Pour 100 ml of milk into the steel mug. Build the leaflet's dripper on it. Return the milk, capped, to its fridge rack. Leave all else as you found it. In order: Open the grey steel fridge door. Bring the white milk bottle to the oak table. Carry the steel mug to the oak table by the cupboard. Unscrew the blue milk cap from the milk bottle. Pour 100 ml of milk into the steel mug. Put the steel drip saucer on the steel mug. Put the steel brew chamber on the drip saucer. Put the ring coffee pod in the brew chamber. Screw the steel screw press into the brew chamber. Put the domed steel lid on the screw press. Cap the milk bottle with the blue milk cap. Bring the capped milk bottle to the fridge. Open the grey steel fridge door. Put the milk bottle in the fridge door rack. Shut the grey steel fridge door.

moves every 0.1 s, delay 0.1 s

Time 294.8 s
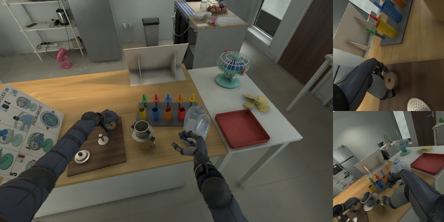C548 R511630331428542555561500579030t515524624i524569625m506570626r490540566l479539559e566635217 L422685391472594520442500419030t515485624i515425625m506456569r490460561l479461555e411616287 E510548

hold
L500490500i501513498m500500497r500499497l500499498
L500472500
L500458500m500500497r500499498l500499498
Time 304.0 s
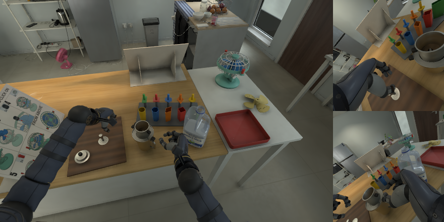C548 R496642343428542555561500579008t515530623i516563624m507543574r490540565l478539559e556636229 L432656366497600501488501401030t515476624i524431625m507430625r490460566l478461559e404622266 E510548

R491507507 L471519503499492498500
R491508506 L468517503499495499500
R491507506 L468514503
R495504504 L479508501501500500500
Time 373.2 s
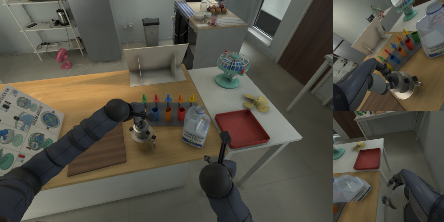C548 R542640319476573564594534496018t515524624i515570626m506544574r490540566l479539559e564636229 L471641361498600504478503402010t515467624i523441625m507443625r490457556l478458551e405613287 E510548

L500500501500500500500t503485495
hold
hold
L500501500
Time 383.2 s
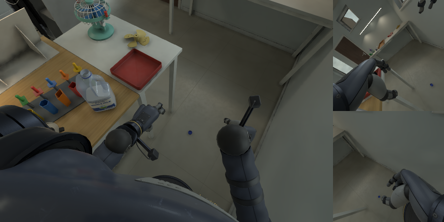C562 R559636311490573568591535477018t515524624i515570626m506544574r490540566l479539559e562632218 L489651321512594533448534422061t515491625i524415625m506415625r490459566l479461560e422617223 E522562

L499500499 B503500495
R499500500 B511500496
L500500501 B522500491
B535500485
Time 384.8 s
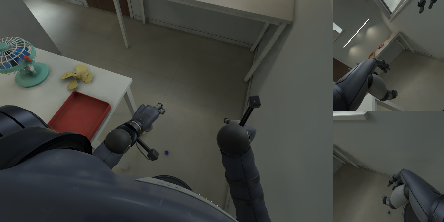C562 R559636311490573567591535477018t515524624i515570626m506544574r490540566l479539559e562632218 L488651320512594533448534422061t515491625i524415625m506415625r490459566l479461560e422617222 E522562

L498499497
hold
hold
hold
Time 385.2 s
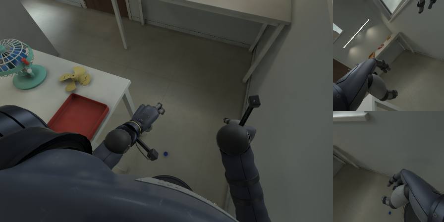C562 R559636312490573568591534477018t515524624i515570626m506544574r490540566l479539559e562632219 L489650321512594533448534422061t515491625i524415625m506415625r490459566l479461560e422617223 E522562

hold
hold
hold
hold
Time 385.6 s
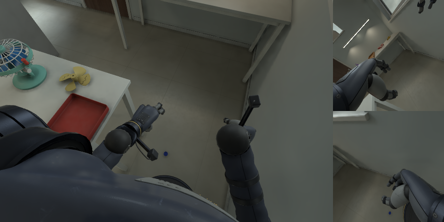C562 R559636311490573568591535477018t515524624i515570626m506544574r490540566l479539559e562632218 L488651320512594533448534422061t515491625i524415625m506415625r490459566l479461560e422617222 E522562

R500501500 L500501500
R500504501e500504500 L500504501e500504500
R500507500e500508500 L500507500e500508500
R500510500e500511500 L500510500e500511500
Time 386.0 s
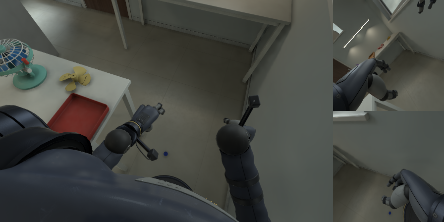C562 R559636311490573568591534477018t515524624i515570626m506544574r490540566l479539559e562633218 L488651321512594533448534422061t515491625i524415625m506415625r490459566l479461560e422618222 E522562

R500513500e500513500 L500513499e500514500
R500516500e500517500 L500516500e500517500
R500519500e500520500 L500520500e500520500
R500522500e500521499 L500522500e500521500
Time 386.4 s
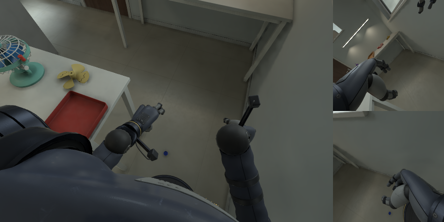C562 R559636312490573568591534477018t515524624i515570626m506544574r490540566l479539559e562633219 L489651321512594533448534422061t515491625i524415625m506415625r490459566l479461560e422618222 E522562

R500526500e500521497 L500525500e500521500
R500525500e500521497 L500525500e500521500
R500523499e500521499 L500523500e500521500
R500522500e500521499 L500522500e500521500
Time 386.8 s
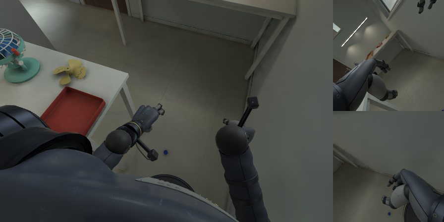C562 R559637312490573568591534477018t515524624i515570626m506544574r490540566l479539559e562633218 L488652321512594533448534422061t515491625i524415625m506415625r490459566l479461560e422618222 E522562

R500521500e500521500 L500521500e500521500
R500520500e500521500 L500521500e500521500
R500520500e500521500 L500521500e500521500
R500520500e500521501 L500520500e500521500
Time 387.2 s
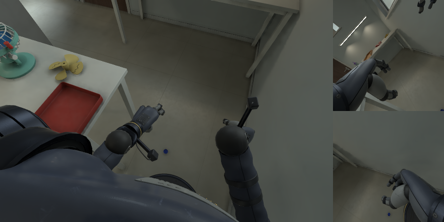C562 R559638311490573568591534477018t515524624i515570626m506544574r490540566l479539559e562633217 L488653321512594533448534422061t515491625i524415625m506415625r490459566l479461560e422618222 E522562

R500521500e500521500 L500520500e500521500
R500520500e500521501 L500519500e500521500
R500521500e500521500 L500521500e500521500
R500520500e500521500 L500521500e500521500
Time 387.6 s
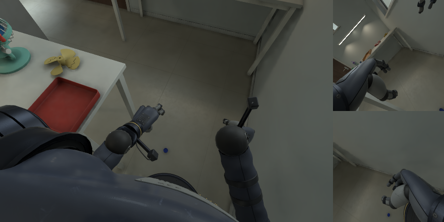C562 R559637311490573568591534477018t515524624i515570626m506544574r490540566l479539559e562633218 L488652321512594533448534422061t515491625i524415625m506415625r490459566l479461560e422618222 E522562

R500520500e500521500 L500520500e500521500
R500521500e500521500 L500521500e500521500
R500521500e500521500 L500521500e500521500
R500521500e500521500 L500520500e500521500
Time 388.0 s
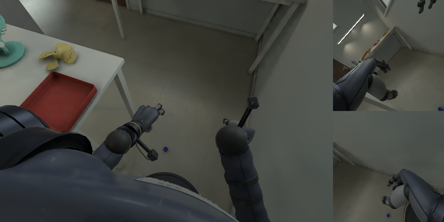C562 R559638311490573568591534477018t515524624i515570626m506544574r490540566l479539559e562633218 L488652321512594533448534422061t515491625i524415625m506415625r490459566l479461560e422618222 E522562

R500520500e500521500 L500520500e500521500
R500521500e500521500 L500522500e500521500
R500521500e500521500 L500522500e500521500
R500521500e500521500 L500520500e500521500
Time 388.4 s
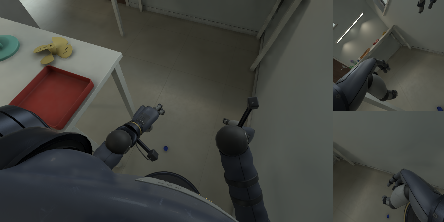C562 R559638311490573568591534477018t515524624i515570626m506544574r490540566l479539559e562633218 L488653321512594533448534422061t515491625i524415625m506415625r490459566l479461560e422618222 E522562

R500520500e500521500 L500519500e500521500
R500521500e500521500 L500521500e500521500
R500520500e500521500 L500521500e500521500
R500521500e500521500 L500521500e500521500
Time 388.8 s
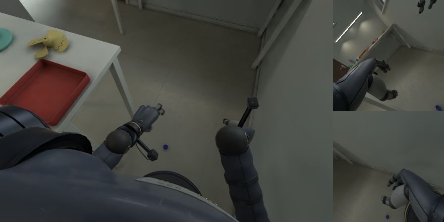C562 R559638312490573568591534477018t515524624i515570626m506544574r490540566l479539559e562633218 L488652321512594533448534422061t515491625i524415625m506415625r490459566l479461560e422618222 E522562

R500520500e500521500 L500520500e500521500
R500521500e500521500 L500521500e500521500
R500521500e500521500 L500521500e500521500
R500521500e500521500 L500521500e500521500
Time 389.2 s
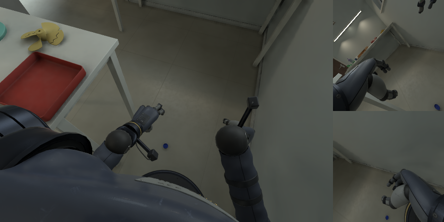C562 R559637312490573568591534477018t515524624i515570626m506544574r490540566l479539559e562633218 L488652321512594533448534422061t515491625i524415625m506415625r490459566l479461560e422618222 E522562

R500520500e500521500 L500520500e500521500
R500521500e500521500 L500521499e500521500
R500522500e500521500 L500522499e500521500
R500521500e500521500 L500521500e500521500
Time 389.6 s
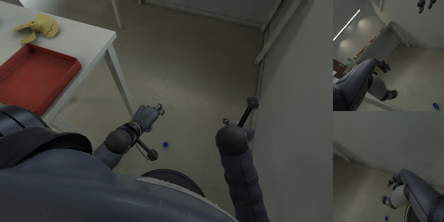C562 R559637312490573568591534477018t515524624i515570626m506544574r490540566l479539559e562633218 L488652320512594533448534422061t515491625i524415625m506415625r490459566l479461560e422618222 E522562

R500520500e500521500 L500520500e500521500
R500520500e500521500 L500520500e500521500
R500521500e500521500 L500521500e500521500
R500520500e500521500 L500520500e500521500
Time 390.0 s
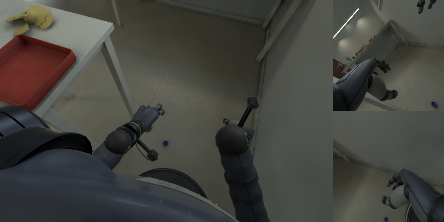C562 R559637312490573568591534477018t515524624i515570626m506544574r490540566l479539559e562633218 L488652321512594533448534422061t515491625i524415625m506415625r490459566l479461560e422618222 E522562

R500519500e500521501 L500519500e500521500
R500516500e500521503 L500516500e500521501
R500512500e500518503 L500512500e500518501
R500509500e500512501 L500509500e500512501
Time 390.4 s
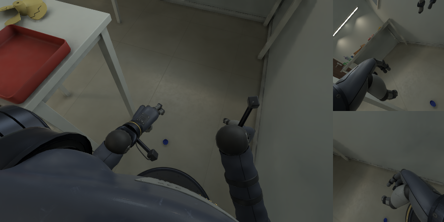C562 R559636312490573568591534477018t515524624i515570626m506544574r490540566l479539559e562633219 L488651321512594533448534422061t515491625i524415625m506415625r490459566l479461560e422618222 E522562

R500506500e500506500 L500506500e500506500
hold
hold
hold
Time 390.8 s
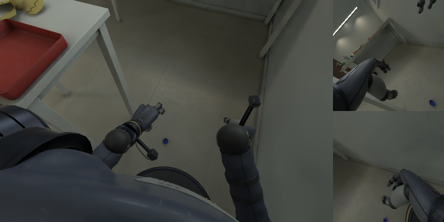C562 R559635312490573568591535477018t515524624i515570626m506544574r490540566l479539559e562632219 L488650321512594533448534422061t515491625i524415625m506415625r490459566l479461560e422617222 E522562

R500502500 L500502500
R500504500e500504499 L500504500e500504500
R500508499e500508500 L500508500e500508500
R500512499e500512500 L500512500e500513500
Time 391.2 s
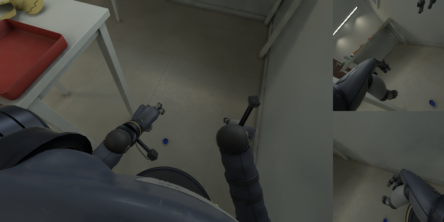C562 R559636312490573568591534477018t515524624i515570626m506544574r490540566l479539559e562633219 L488651321512594533448534422061t515491625i524415625m506415625r490459566l479461560e422618222 E522562

R500515500e500516500 L500515500e500516500
R500519500e500519500 L500519500e500519500
R500523500e500521499 L500522500e500521500
R500526500e500521497 L500526500e500522500
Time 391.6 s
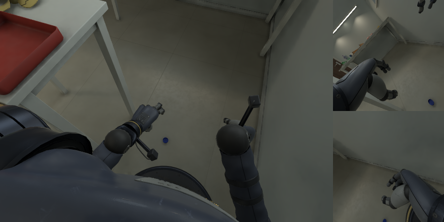C562 R559636311490573568591534477018t515524624i515570626m506544574r490540566l479539559e562633218 L488651321512594533448534422061t515491625i524415625m506415625r490459566l479461560e422618222 E522562

R500526500e500521497 L500526500e501521500
R500522500e500521499 L500523500e501521500
R500521500e500521500 L500522500e500521500
R500521500e500521500 L500521500e500521500
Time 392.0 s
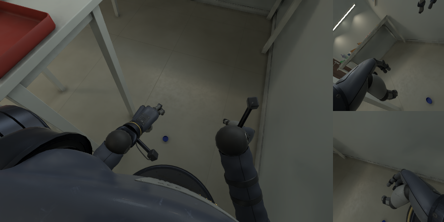C562 R559637311490573568591534477018t515524624i515570626m506544574r490540566l479539559e562633218 L488652321512594533448534422061t515491625i524415625m506415625r490459566l479461560e422618222 E522562

R500522500e500521500 L500521500e500521500
R500520500e500521501 L500520500e500521500
R500521500e500521500 L500521500e500521500
R500520500e500521500 L500520500e500521500
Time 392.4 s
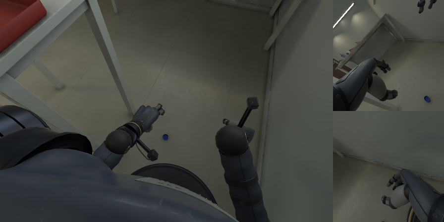C562 R559637311490573568591534477018t515524624i515570626m506544574r490540566l479539559e562633218 L488652321512594533448534422061t515491625i524415625m506415625r490459566l479461560e422618222 E522562

R500521500e500521500 L500521500e500521500
R500520500e500521500 L500521500e500521500
R500520500e500521501 L500520500e500521500
R500521500e500521500 L500521500e500521500
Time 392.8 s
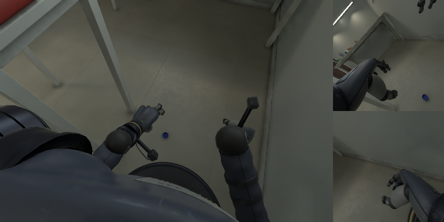C562 R559637311490573568591534477018t515524624i515570626m506544574r490540566l479539559e562633218 L488652321512594533448534422061t515491625i524415625m506415625r490459566l479461560e422618222 E522562

R500521500e500521500 L501521500e500521500
R500522500e500521499 L500522500e500521500
R500521500e500521500 L500520500e500521500
R500522500e500521500 L500521500e500521500
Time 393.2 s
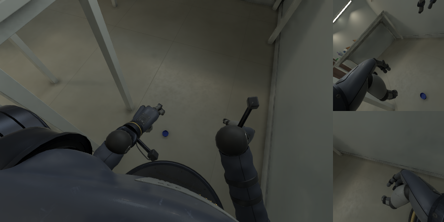C562 R559638311490573568591534477018t515524624i515570626m506544574r490540566l479539559e562633217 L488652321512594533448534422061t515491625i524415625m506415625r490459566l479461560e422618222 E522562

R500520500e500521500 L500520500e500521500
R500520500e500521500 L500521500e500521500
R500520500e500521500 L500521500e500521500
R500521500e500521500 L500521500e500521500
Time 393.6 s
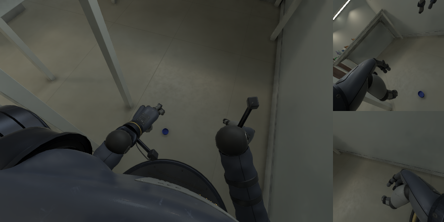C562 R559637311490573568591534477018t515524624i515570626m506544574r490540566l479539559e562633218 L488652321512594533448534422061t515491625i524415625m506415625r490459566l479461560e422618222 E522562

R500521500e500521500 L500520500e500521500
R500521500e500521500 L500521500e500521500
R500521500e500521500 L500521500e500521500
R500520500e500521500 L500520500e500521500
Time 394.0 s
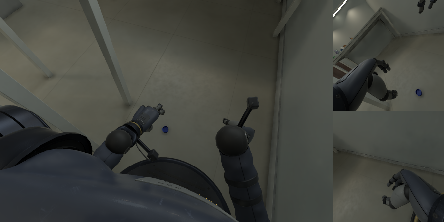C562 R559637311490573568591534477018t515524624i515570626m506544574r490540566l479539559e562633218 L488652321512594533448534422061t515491625i524415625m506415625r490459566l479461560e422618222 E522562

R500520500e500521500 L500520500e500521500
R500520500e500521501 L500520500e500521500
R500520500e500521501 L500520500e500521500
R500518500e500521502 L500518500e499521500
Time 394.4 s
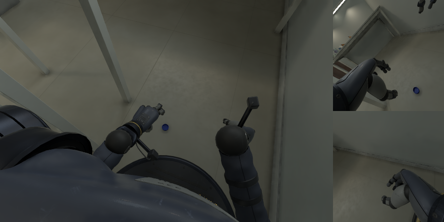C562 R559637311490573568591534477018t515524624i515570626m506544574r490540566l479539559e562633218 L489652321512594533448534422061t515491625i524415625m506415625r490459566l479461560e422618222 E522562

R500514500e500520503 L500514500e499520500
R500510500e500514502 L500510500e500514500
R500506500e500507501 L500506500e500507500
hold
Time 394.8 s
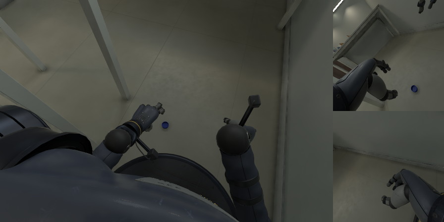C562 R559635311490573568591535477018t515524624i515570626m506544574r490540566l479539559e562632219 L488650321512594533448534422061t515491625i524415625m506415625r490459566l479461560e422617222 E522562

hold
L505519510498499502500e498509519
L509538520496498504500e498517538
L510545525495498506500e505519541
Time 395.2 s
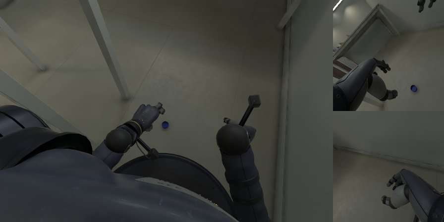C562 R559636311490573568591535477018t515524624i515570626m506544574r490540566l479539559e562632219 L490656324510594531448532421061t515491625i524415625m506415625r490459566l479461560e421621230 E522562

L510544524494498506500e508516539
L510543524494498505500e513515536
L510544524495498505500e514513536
L510544523495498505500e515511536
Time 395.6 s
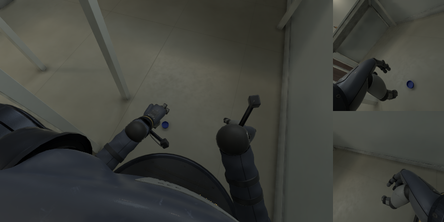C562 R559636311490573568591534477018t515524624i515570626m506544574r490540566l479539559e562632219 L494675334501597523448520417061t515491625i524415625m506415625r490459566l479461560e426628246 E522562

L509544522495498505500e518509533
L508544517495498505500e515507532
L506543513495498505500e514505528
L503542510496498505500e513503527
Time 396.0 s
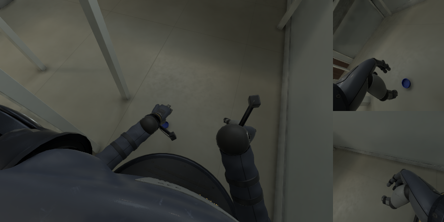C562 R559636311490573568591534477018t515524624i515570626m506544574r490540566l479539559e562632219 L497694342493598516450510414061t515491625i524415625m506415625r490459566l479461560e433631260 E522562

L504539506496499504500e511501526
L501524503e505499518
L500508501
hold
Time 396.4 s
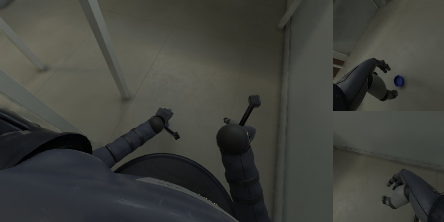C562 R559636311490573568591534477018t515524624i515570626m506544574r490540566l479539559e562632218 L498708344488599511450503413061t515491625i524415625m506415625r490459566l479461560e436631268 E522562

hold
L501508500498499499500
L501517501497499498500
L501520501497500497500
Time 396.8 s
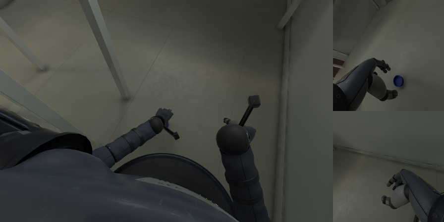C562 R559636311490573568591534477018t515524624i515570626m506544574r490540566l479539559e562632219 L498710344489599509451503413061t515491625i524415625m506415625r490459566l479461560e437631269 E522562

L501517500498500497500
L501512500
L500509500
L500508500
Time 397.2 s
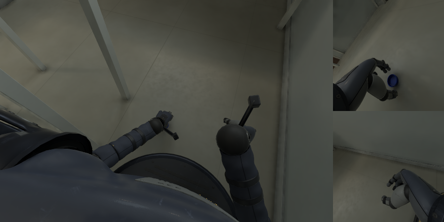C562 R559636311490573568591534477018t515524624i515570626m506544574r490540566l479539559e562632219 L499716344492599507451502413061t515491625i524415625m506415625r490459566l479461560e440631271 E522562

L500507500
hold
L500501500499500500500
hold
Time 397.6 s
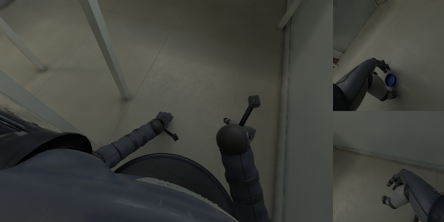C562 R559636311490573568591534477018t515524624i515570626m506544574r490540566l479539559e562632218 L499719344492599507451502413061t515491625i524415625m506415625r490459566l479461560e441631271 E522562

hold
hold
L499500501
L499501501
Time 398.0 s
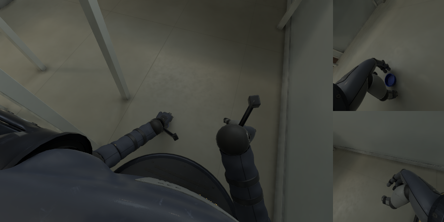C562 R559636311490573568591534477018t515524624i515570626m506544574r490540566l479539559e562632218 L499719344492599506451501413061t515491625i524415625m506415625r490459566l479461560e441631271 E522562

L499502502
L499503502
L500503501
hold
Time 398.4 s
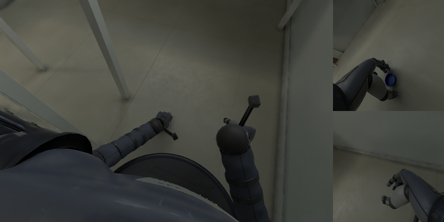C562 R559636311490573568591534477018t515524624i515570626m506544574r490540566l479539559e562632218 L498720345492599506451501413061t515491625i524415625m506415625r490459566l479461560e441631272 E522562

L500502500
L499503500
hold
L499504499
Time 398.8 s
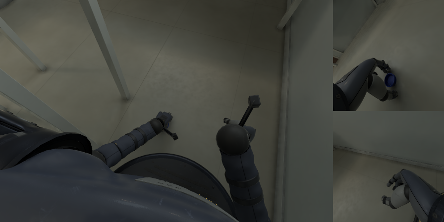C562 R559636312490573568591534477018t515524624i515570626m506544574r490540566l479539559e562632219 L498720345492599506451501413062t515492624i524415625m506415625r490459566l479461560e442631273 E522562

hold
L500500500t500499500
L499500499
hold
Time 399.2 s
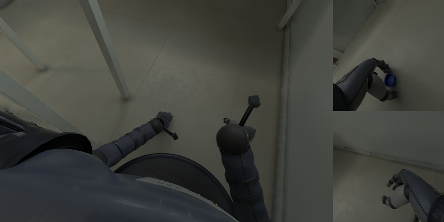C562 R559636311490573568591534477018t515524624i515570626m506544574r490540566l479539559e562632218 L498720345492599506451501413062t515492624i524415625m506415625r490459566l479461560e442631272 E522562

hold
hold
hold
Lt500495500i500505500m500505500
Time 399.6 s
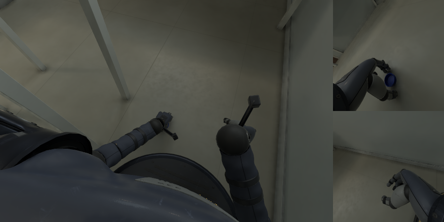C562 R559636311490573568591534477018t515524624i515570626m506544574r490540566l479539559e562632218 L498720345492599506451501413061t515491624i524414625m506415625r490459566l479461560e441631272 E522562

Lt500488500i500512500m500512500
Li500512500m500512500
Lt500489500i500512500m500512500
Lt500490500i500512500m500512500
